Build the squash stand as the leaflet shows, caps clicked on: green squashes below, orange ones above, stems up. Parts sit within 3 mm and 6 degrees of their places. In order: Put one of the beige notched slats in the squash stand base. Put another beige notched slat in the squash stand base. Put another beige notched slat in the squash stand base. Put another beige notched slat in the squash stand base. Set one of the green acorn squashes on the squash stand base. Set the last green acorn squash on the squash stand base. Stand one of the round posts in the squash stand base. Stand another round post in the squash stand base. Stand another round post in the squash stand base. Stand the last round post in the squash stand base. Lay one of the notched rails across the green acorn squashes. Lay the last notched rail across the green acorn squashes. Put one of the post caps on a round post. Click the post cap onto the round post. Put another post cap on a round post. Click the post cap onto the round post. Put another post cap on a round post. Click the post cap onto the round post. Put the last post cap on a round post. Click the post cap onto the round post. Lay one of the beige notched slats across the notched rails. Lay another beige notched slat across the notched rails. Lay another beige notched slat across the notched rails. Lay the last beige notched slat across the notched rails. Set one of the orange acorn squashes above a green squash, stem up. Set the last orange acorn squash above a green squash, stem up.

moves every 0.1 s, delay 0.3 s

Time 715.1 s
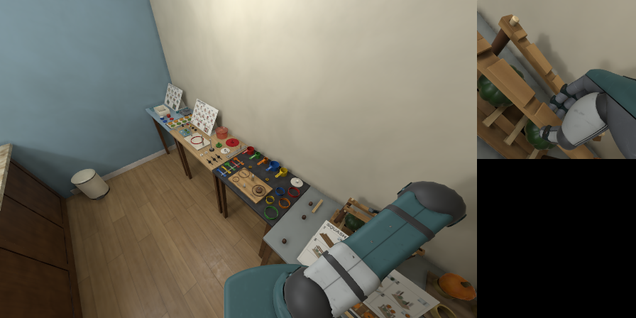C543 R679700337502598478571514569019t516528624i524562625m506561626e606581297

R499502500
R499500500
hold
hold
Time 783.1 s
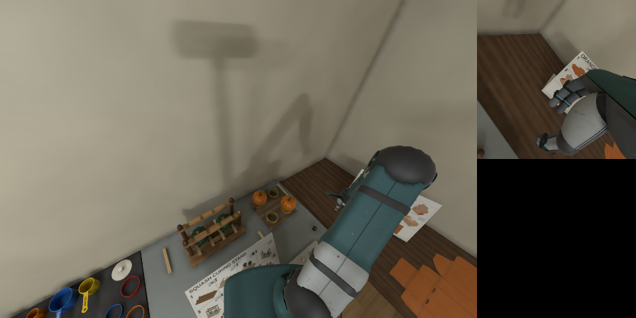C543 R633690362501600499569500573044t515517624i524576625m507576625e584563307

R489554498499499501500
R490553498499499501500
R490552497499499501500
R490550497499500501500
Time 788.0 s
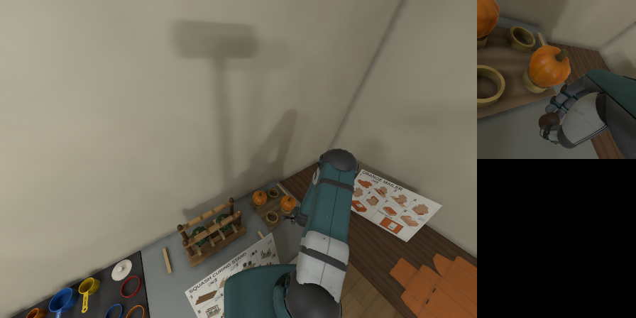C543 R578726359498600494539506592017t515530624i524561625m506562625e573585332

R445476502500485501500
R445477501500485501500
R445477501500485501500
R444478501500485501500
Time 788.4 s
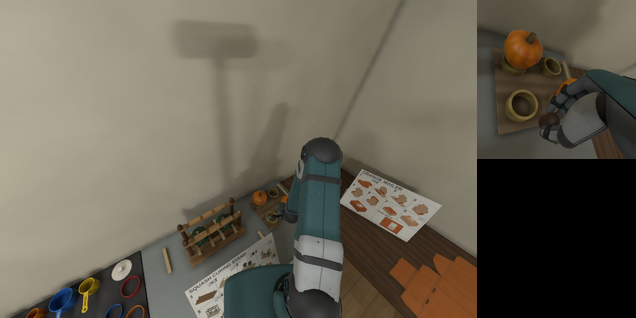C543 R557715359499600493520507598017t515530624i524561625m506562625e556574331

R444478501500485501500
R443479500500485501500
R443479500500485500500
R443480500500485500500
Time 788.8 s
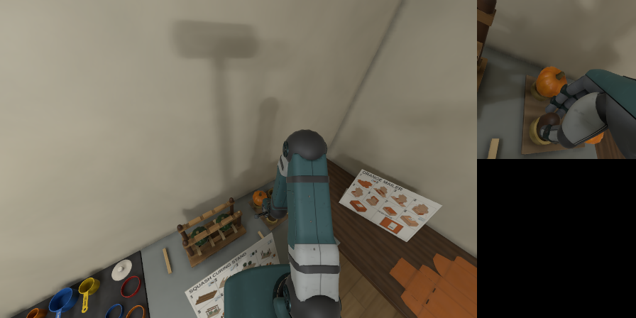C543 R535706360501600493498507600017t515530624i524561625m506562625e541565326

R445482501500486501500
R453488500499489501500
R465494500499492501500
R480498500500495500500
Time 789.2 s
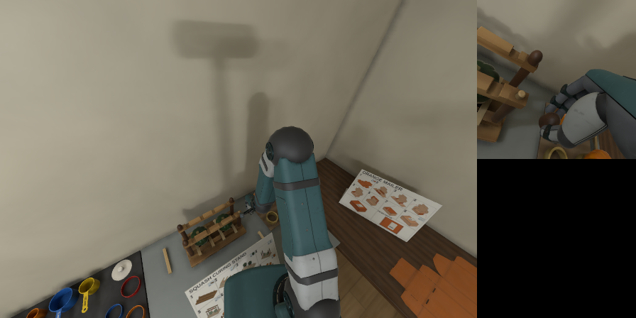C543 R513697360502600494476506597017t515530624i524561625m506562625e528557318

hold
hold
hold
hold
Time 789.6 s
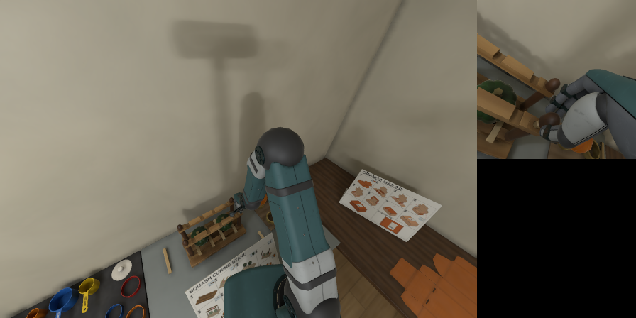C543 R501695360503600494466507594017t515530624i524561625m506562625e521556314

hold
R499500501
hold
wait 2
R500501500
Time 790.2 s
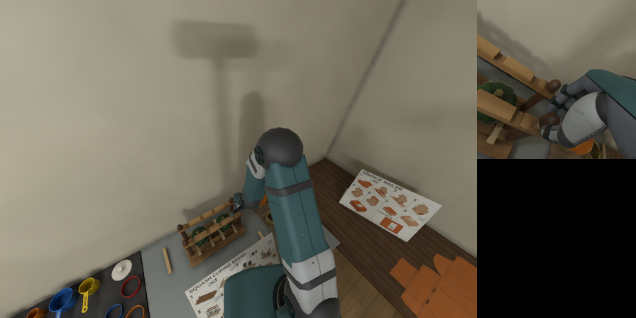C543 R500695360503600494466507594017t515530624i524561625m506562625e521556314

R500504500
R500506500
R501506500499499499500
R501505499
R500505499
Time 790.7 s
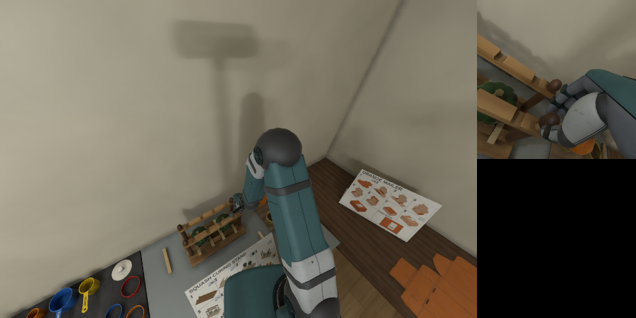C543 R500696360502600494466507594017t515530624i524561625m506562625e520556315

R500505500
R500505500
R500505500
R500505500
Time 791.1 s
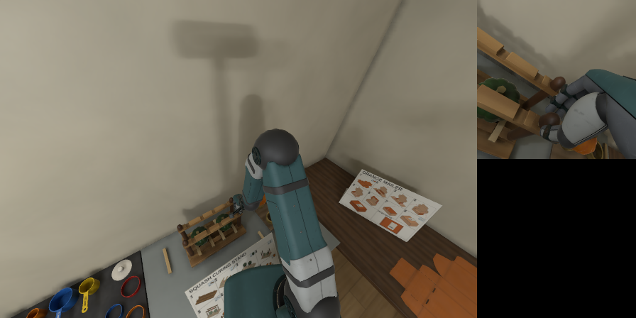C543 R500698360503600493465508593017t515530624i524561625m506562625e520558317

R500505500
R500504500
R500502500
R500501500
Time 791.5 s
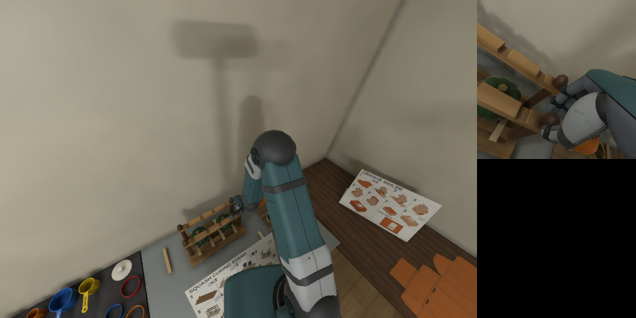C543 R500700360503600493465508593017t515530624i524561625m506562625e519560318

hold
hold
Rt500512497i499495499m500494498
Rt500504499i500498499m500498499
Rt500499500i500501500m500501500
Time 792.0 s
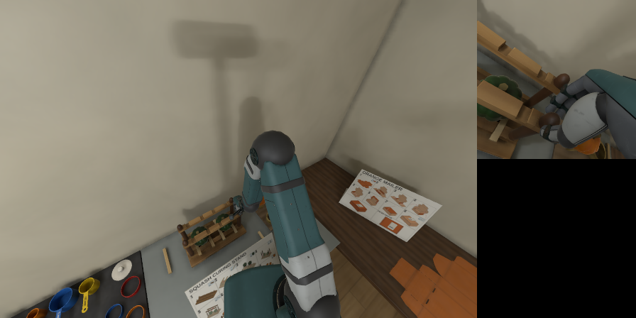C543 R500701360503600493465508593017t515530624i524561625m506562625e519561319

Rt500497500i500503500m500503500
Rt500495500i500505500m500505500
Rt500494500i500508500m500507500
Rt501497500i500506500
Rm500503500
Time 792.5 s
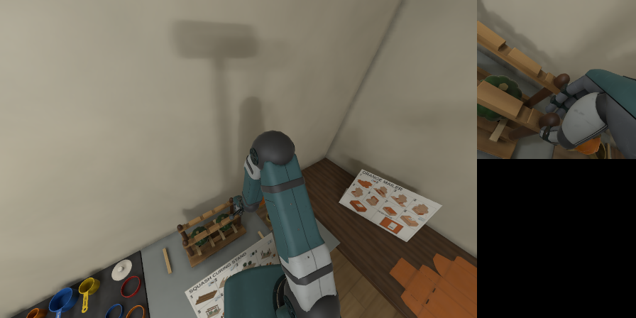C543 R500701360503600493465508593021t515528624i524563625m506564625e519561319

R501499500
R501495500
R500489499
R500486499
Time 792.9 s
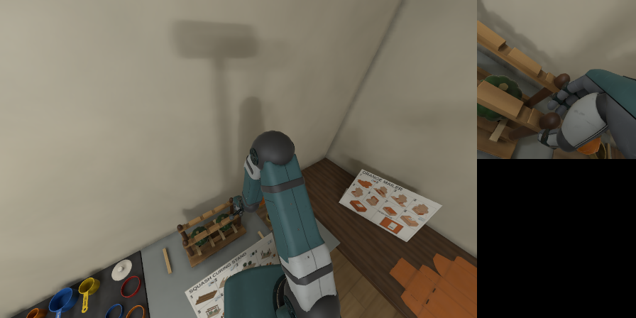C543 R500701360503600493465508593032t515523624i524570625m506570625e519561319

R500487499
R500492500
hold
R500499500
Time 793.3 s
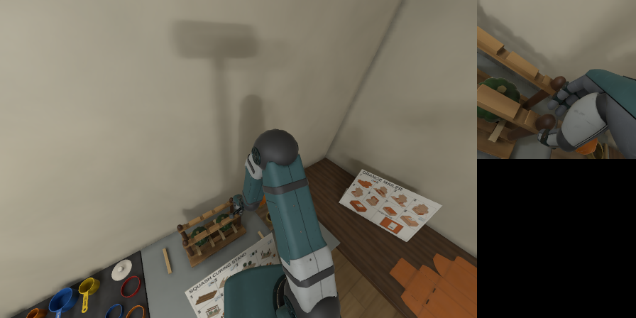C543 R500698360503600493465508593032t515523624i524570625m506570625e520558316

Rt500505500i500495500m500495500
Rt500506500
Ri500495500m500495500
Rt500505500i500495500m500495500
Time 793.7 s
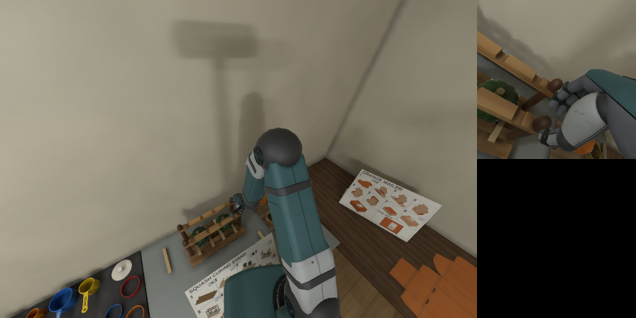C543 R500696360503600493465508593032t515523624i524570625m506570625e521556315

Rt500504500i500495500m500495500
Rt500504500i500495500m500495500
Rt500504500i500494500m500495500
Rt499504500i500494500m500495500
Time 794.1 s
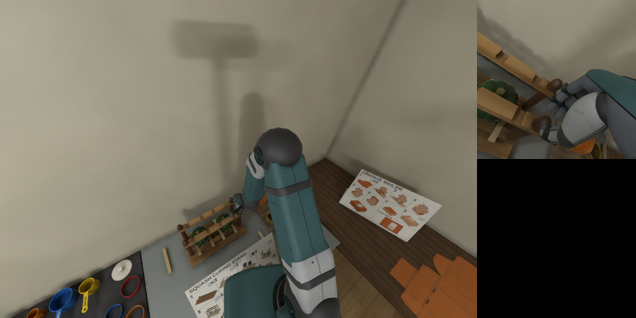C543 R500695360503600493465508593020t516529624i524564625m506564625e521556315

Rt499504500i500494500m500495500
Rt500505500i500494500m500495500
Rt500505500i500495500m500494500
Rt500505500
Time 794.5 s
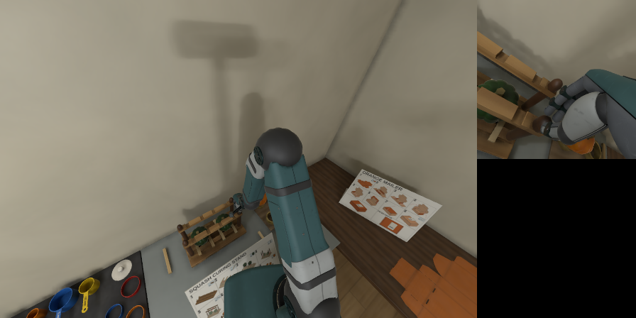C543 R500695360503600493465508593010t516534624i524558626m506559626e521556315

Rt500505500
R500503500t501508497i498495498m500496498
R500506500t501508497m500495498
R500507500t501508497
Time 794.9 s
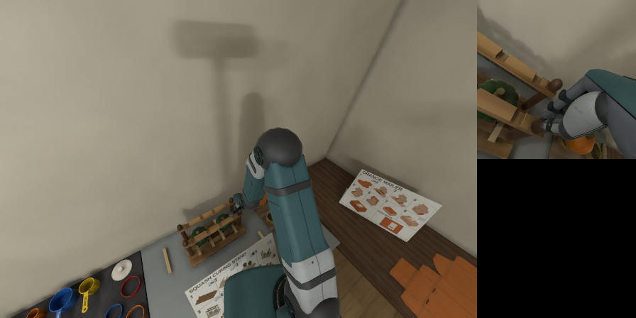C543 R500695360503600493465508593000t515539625i524551626m506552626e521556315

R500509500t500507498i499495499
R500510499
R501511498
R501512498
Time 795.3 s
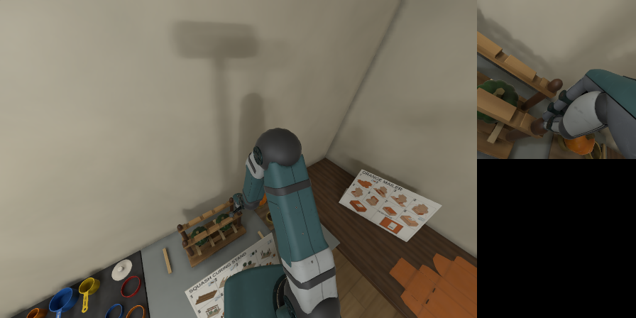C543 R500696360503600493465508594000t515541624i523549625m507550625e520557316

hold
hold
R500507498t500506498i499497499m499498499
R500503497t500503499i500501500m500501500
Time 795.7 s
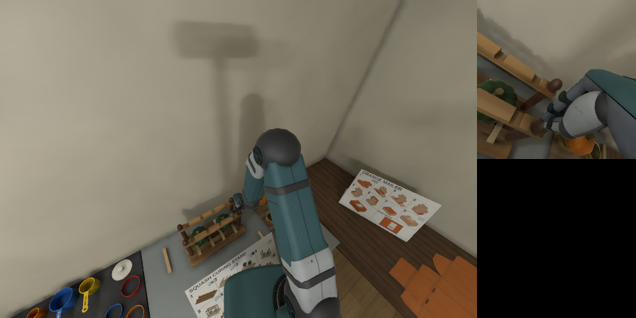C543 R500696361503600493465507594000t515540624i524548625m507550625e520557317

R500502498t500489500i501515501m501515501
Rt500485500i501515500m500513500
Rt500483500i501516501m500516500
Rt500486500i499509500m499508500
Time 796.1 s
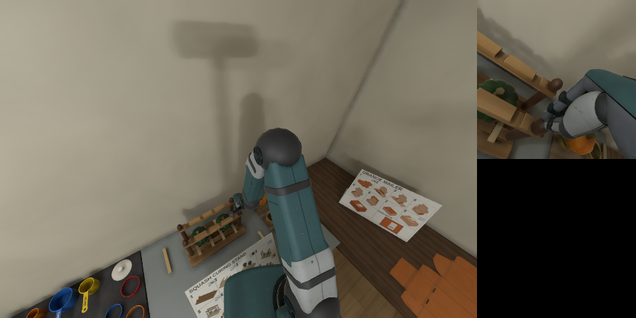C543 R501696360503600493465508593000t515541624i524550625m506551625e521556315

Rt500496500m500504500
hold
Rt500502500
R500501500t500499500i500503499m500503500
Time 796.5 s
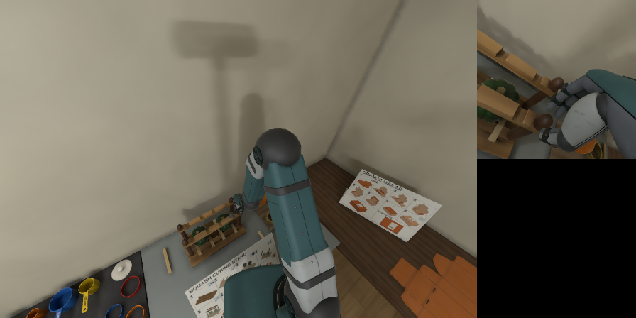C543 R501696360503600493465508593029t515524624i524567626m506568625e520557315

R500505501
R499509501i500503500
R499512500
R499513500
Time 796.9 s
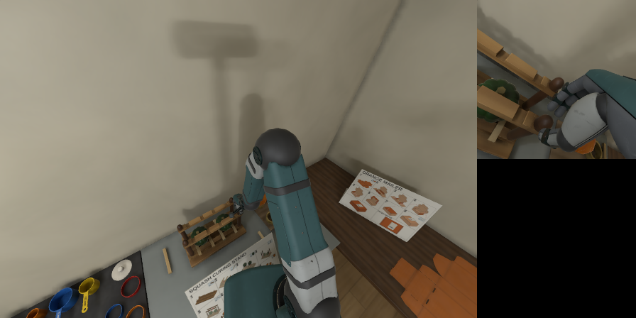C543 R501697360503600493465508593029t515525624i523568625m507568625e520557316

R500508500
R500503500
hold
Rt500505500i500495500m500495500
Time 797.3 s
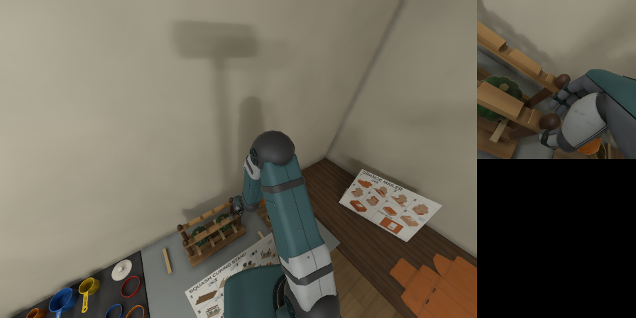C543 R500702360503600492465508593033t515523624i523571625m507571625e519561319

hold
Ri500495500m500495500
Rt500503500i500495500m500495500
Rt500503500i500495500m500495500
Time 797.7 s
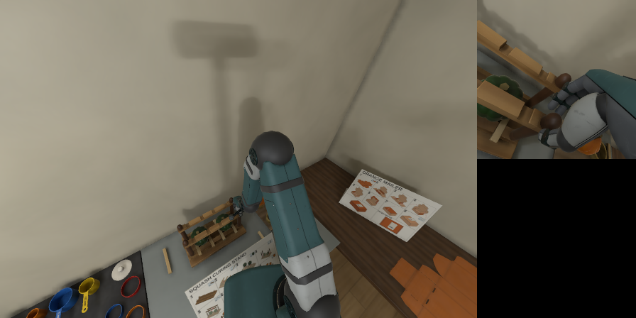C543 R500702360503600493465508593029t515525624i523569626m507568625e519561320

Rt500498500i500495500m500499500
Ri500494500m500501500
Rt500499500i500494500
Ri500496500
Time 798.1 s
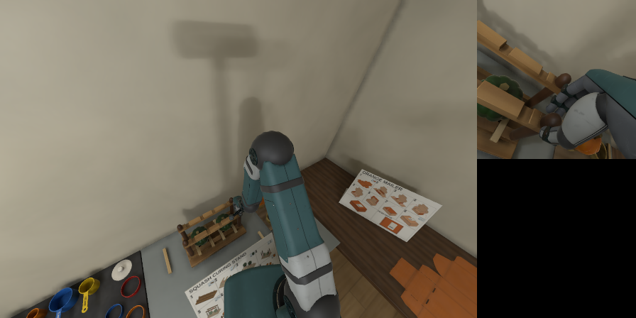C543 R500702360503600493465508593021t515528624i524563626m507564626e519561320

Rt501505499i500499499m500497499
Rt501508499i500499499m500496499
Rt501507499
R500499500t501506499i499497499m500497499
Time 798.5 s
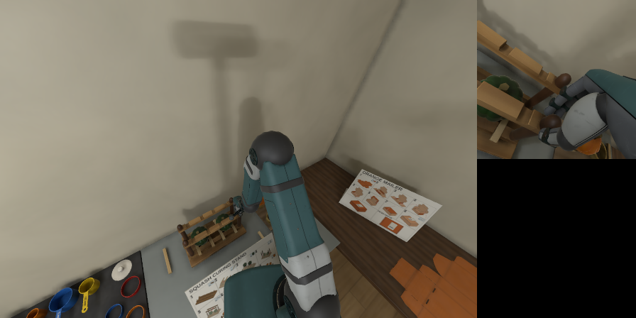C543 R500702360503600493465508593022t515525624i524558626m507565626e519561320

R500497500t500507499i499496499m500496499
R500496500t501508498i499495498m499495498
R500496500
R500497500
